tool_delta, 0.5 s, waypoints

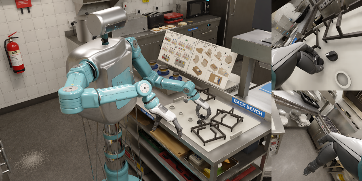R 98 687 899, 0 100 0, 89 0 -46, 96, tips 15 -12 123, 21 106 124, 4 106 125. L 392 981 1426, -1 100 0, -94 -1 34, 25, tips 15 -27 124, 21 -68 125, 4 -66 125. Base. Camera 1006, -2 47 88, 100 5 0

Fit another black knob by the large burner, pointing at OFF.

R500500499 L439540439501501482485t501487497i500509498m500505499 B500500500
